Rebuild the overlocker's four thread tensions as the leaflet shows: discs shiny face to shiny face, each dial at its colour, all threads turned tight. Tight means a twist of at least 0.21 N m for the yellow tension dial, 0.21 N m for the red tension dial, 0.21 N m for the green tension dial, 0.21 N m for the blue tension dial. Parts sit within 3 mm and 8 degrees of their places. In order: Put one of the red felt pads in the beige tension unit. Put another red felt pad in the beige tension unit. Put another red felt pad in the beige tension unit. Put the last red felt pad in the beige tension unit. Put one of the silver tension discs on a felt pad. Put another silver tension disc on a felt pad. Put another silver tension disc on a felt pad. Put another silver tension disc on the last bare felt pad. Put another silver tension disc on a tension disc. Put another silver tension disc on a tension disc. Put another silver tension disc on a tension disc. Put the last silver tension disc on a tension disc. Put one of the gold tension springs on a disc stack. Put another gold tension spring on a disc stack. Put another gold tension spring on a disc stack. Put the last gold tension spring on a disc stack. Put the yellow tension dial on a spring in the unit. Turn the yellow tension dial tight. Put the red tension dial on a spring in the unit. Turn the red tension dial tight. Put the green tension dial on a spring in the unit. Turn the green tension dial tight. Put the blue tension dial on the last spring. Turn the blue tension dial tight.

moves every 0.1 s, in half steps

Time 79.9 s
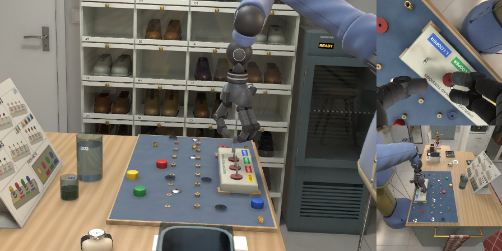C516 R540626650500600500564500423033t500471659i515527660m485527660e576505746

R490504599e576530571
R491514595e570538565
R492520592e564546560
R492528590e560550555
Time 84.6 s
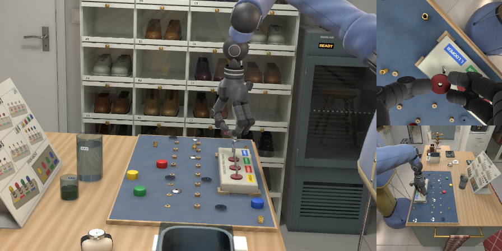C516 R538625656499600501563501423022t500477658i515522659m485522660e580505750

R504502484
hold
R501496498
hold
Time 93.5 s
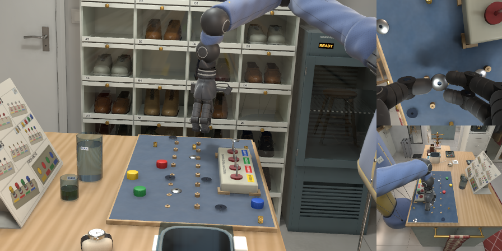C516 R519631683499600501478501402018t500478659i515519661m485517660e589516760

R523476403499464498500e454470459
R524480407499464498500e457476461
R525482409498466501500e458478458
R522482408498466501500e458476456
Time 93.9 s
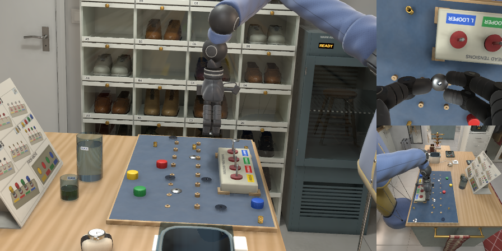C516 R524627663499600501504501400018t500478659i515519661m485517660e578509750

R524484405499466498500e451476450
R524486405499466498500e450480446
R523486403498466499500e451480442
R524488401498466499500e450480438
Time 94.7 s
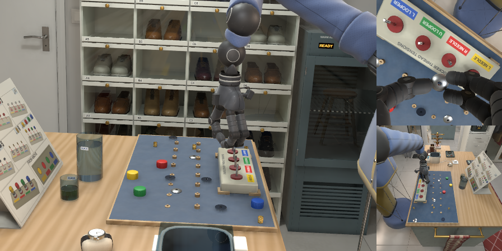C516 R534623620500600501551501414018t500478659i515519661m485517660e554497718

R523502410498486501500
R520504421498494501500
R513508446
R508510470
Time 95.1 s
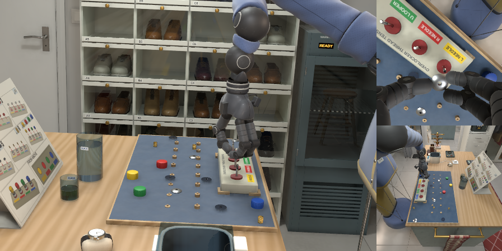C516 R537624604499600501557501418018t500478659i515519661m485517660e545496703

R505506488
hold
hold
R509502502500498500500
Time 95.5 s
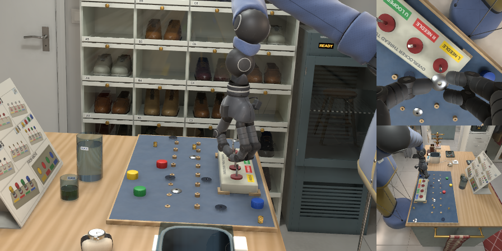C516 R538625603500600500557500418018t500478659i515519661m485517660e544497702

R514506504
R514510506500500500500
R512512505
R509512502
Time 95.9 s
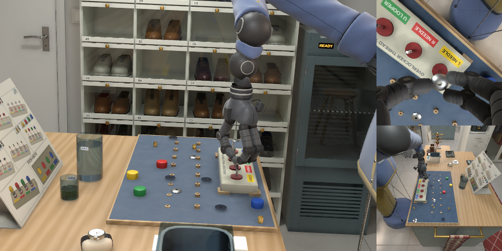C516 R540628604500600500557500418018t500478659i515519661m485517660e544499703

R506510498i500496497e498504501
R504506499
R503504497
R502504499t500502499i500497498m500500499
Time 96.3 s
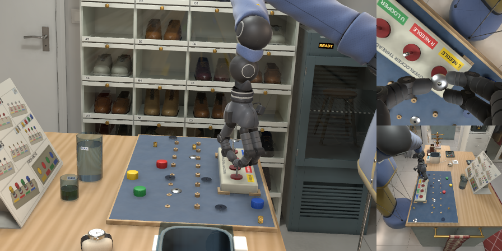C516 R541630604500600500557500418018t500478659i515519660m485517660e543499702

R502504499
R502504499
R501504498i500498500m500499500
Rt500502499m500498500
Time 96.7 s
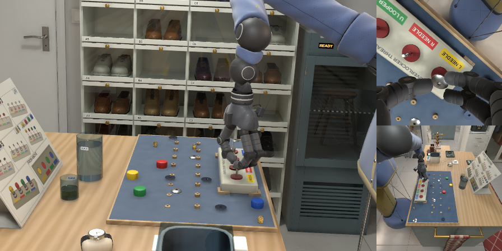C516 R541631604500600500557500418015t500479658i515516658m485518659e543500702

Rt500502499i500499501m500497500
Ri500499500
Rt500502499i500498500
Rt500502499i500497499m500497499
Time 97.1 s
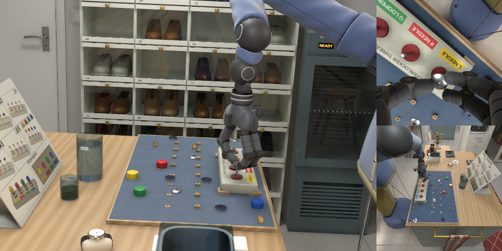C516 R541631604500600500557500418012t500481657i515516659m485516660e543500702

Rt500501500i500498500m500499499
R502502499i500499500m500499500
R502508499
R502514499i500498499m500498499
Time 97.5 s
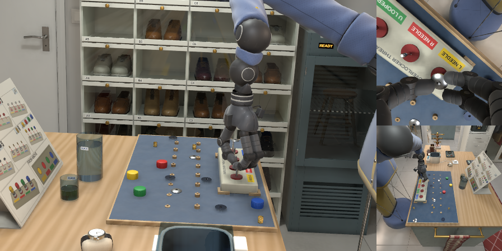C516 R541632604500600500557500418012t500482657i515516660m485516660e542501702

R501518498m500498499
R501520498
R502520499t500501500
R502516499
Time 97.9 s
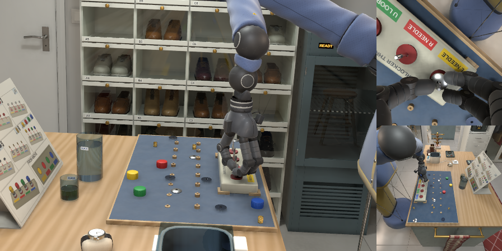C516 R541637604500600500557500418011t500482657i515516660m485516660e540504701

R502510499
R502506499t500498501i500500499m500501500
Rt500494502i500505500m500505500
Rt500491503i500508500m500509500
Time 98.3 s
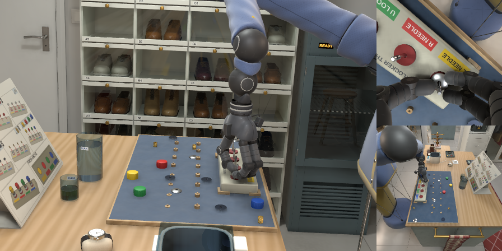C516 R541638604500600500557500418012t500482656i515517660m485517660e539506701

Rt500490503i500508500
Rt500495501
hold
R501496498
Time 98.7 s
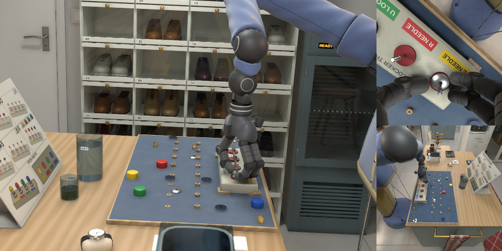C516 R541638605500600500557500418029t500473659i515525660m485525660e539506701

R501484498
R501468496
R492448494500496500500e521466506
R479440492500492500500e525460505
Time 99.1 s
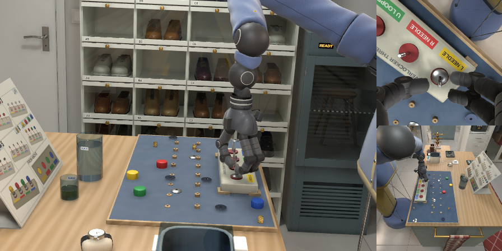C516 R540632604500600500558500419029t500473659i515525660m485525660e542501702

R447460485500484500500e509480495
R420490478502474499500e488504483
R406514474502470499500e477516471
R406526474500468500500e473522466
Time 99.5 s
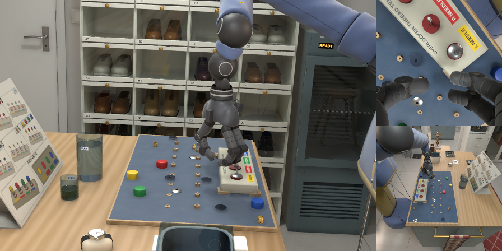C516 R524629601500600501571500430029t500473659i515525660m485525660e541500698

R411532475499468502500e473524466
R415536475499470502500e473526464
R427536478501476502500
R438536481501484502500
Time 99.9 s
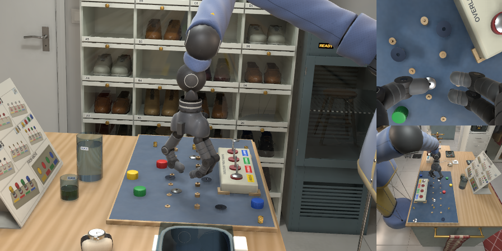C516 R506637596501600501585499447029t500473659i515525660m485525660e535504689

R459528487499492502500
R479520494
R493508498
hold
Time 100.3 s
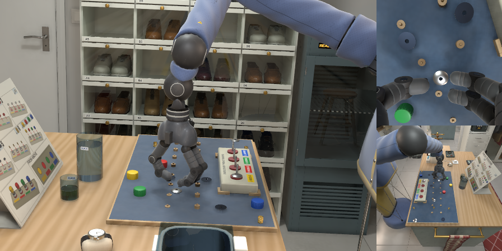C516 R499641595501600500587500450029t500473659i515525660m485525660e532508687

R503498497501500502500
hold
R501500498
R501508498
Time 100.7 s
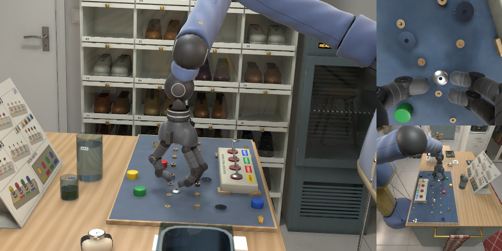C516 R499642595500600500587500450029t500473659i515525660m485525660e532508686

R503516497
R503522497
R503524497
R503518497
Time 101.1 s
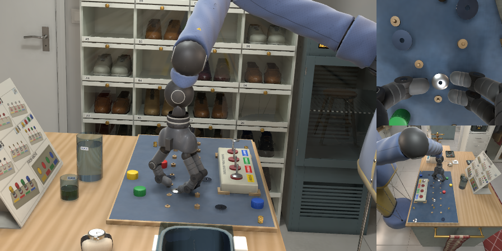C516 R499647594500600500587500450029t500473659i515525660m485525660e531512686

R501510498
hold
hold
Rt500505500i500496500m500496500
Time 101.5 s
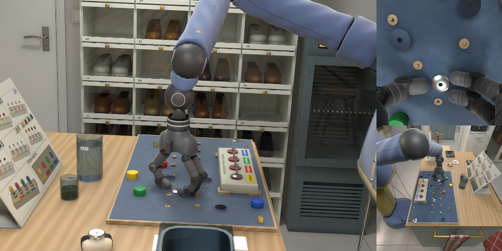C516 R499648594500600500587500450029t500474659i515525660m485525660e530512686

Rt500506500i500495500
Rm500496500
Ri500495500m500496500
Rt500500499i500499500m500499500
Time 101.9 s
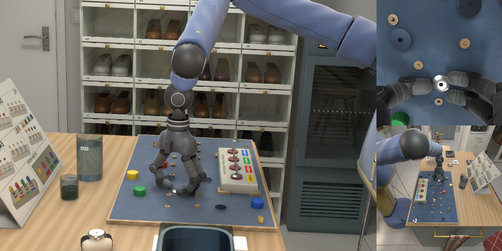C516 R499648594500600500587501450020t500478658i515521660m485521660e530512686

Rt500503498i500497499m500497499
Rt500505497i500496498m500496498
hold
Rt500506498m500495499
hold
Ri500495499
